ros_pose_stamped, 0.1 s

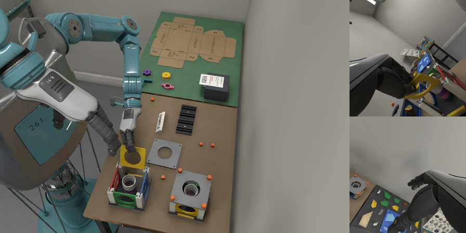R 413 -138 592, 0 0 -100, 100 0 0, 96, tips 15 -12 123, 21 106 124, 4 106 125. L 335 100 177, 34 -41 -85, -25 83 -50, 0, tips 15 -37 124, 22 -51 126, 5 -53 124. Base. Camera 663 -356 997, -23 61 -76, 92 39 3
right_pose: {position: {x: 0.4125, y: -0.1377, z: 0.5922}, orientation: {x: -0.707, y: -0.708, z: 0.000, w: 0.000}}
right_gripper: {position: 0.0960}
right_thumb: {thumb_x: 0.0150, thumb_y: -0.0120, thumb_z: 0.1231}
right_index: {index_x: 0.0212, index_y: 0.1056, index_z: 0.1243}
right_middle: {middle_x: 0.0040, middle_y: 0.1063, middle_z: 0.1253}
left_pose: {position: {x: 0.3354, y: 0.1003, z: 0.1772}, orientation: {x: -0.167, y: 0.946, z: -0.242, w: 0.138}}
left_gripper: {position: 0.0002}
left_thumb: {thumb_x: 0.0154, thumb_y: -0.0371, thumb_z: 0.1243}
left_index: {index_x: 0.0218, index_y: -0.0513, index_z: 0.1258}
left_middle: {middle_x: 0.0047, middle_y: -0.0533, middle_z: 0.1242}
base: {forward: 0.0000, left: 0.0000, turn_left: 0.000}

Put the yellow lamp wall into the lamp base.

right_pose: {position: {x: 0.4129, y: -0.1377, z: 0.5921}, orientation: {x: -0.707, y: -0.708, z: 0.000, w: 0.000}}
left_pose: {position: {x: 0.3343, y: 0.1031, z: 0.1712}, orientation: {x: -0.167, y: 0.946, z: -0.241, w: 0.138}}
left_gripper: {position: 0.0000}
left_thumb: {thumb_x: 0.0170, thumb_y: -0.0485, thumb_z: 0.1206}
left_index: {index_x: 0.0206, index_y: -0.0434, index_z: 0.1227}
left_middle: {middle_x: 0.0048, middle_y: -0.0494, middle_z: 0.1223}
